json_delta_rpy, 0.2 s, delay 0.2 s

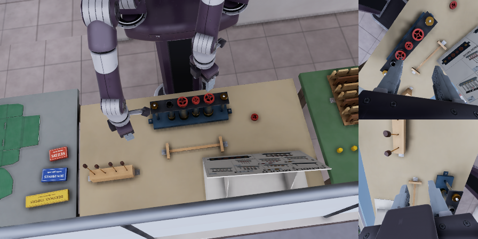R 458 -244 1070, 0 0 -100, -97 -26 0, 39. L 337 52 1154, 0 0 -100, 86 51 0, 57. Base. Camera 921 -53 2162, -41 0 -91, 12 99 -5

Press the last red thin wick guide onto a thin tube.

{"right": {"position": {"x": -0.3, "y": -0.5, "z": 0.1}}, "left": {"position": {"x": -0.4, "y": -0.5, "z": 0.2}}, "base": {"forward": 0.2, "left": -0.3, "turn_left": 0.0}}
